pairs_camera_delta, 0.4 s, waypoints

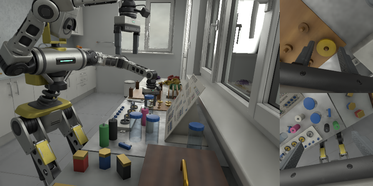R -48 -161 731, -3 97 24, -49 20 -85, 110. L 72 81 1322, -3 97 24, -93 6 -36, 54. Base. Camera 420, 3 -97 -24

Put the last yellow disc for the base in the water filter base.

L: position x=+0 y=-8 z=-2 grip=-22 | base forward=+0 left=+0 turn_left=+0.0
